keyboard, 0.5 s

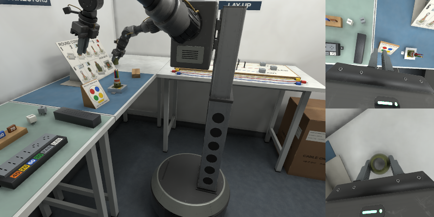R -411 392 1691, -48 82 32, 55 0 83, 50. L -345 157 850, -38 91 15, 36 0 93, 13. Base. Camera 1292, 1 45 89, 100 -1 0

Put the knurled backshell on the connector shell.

R> d62 r61 s92 k1 q10 l1 x10
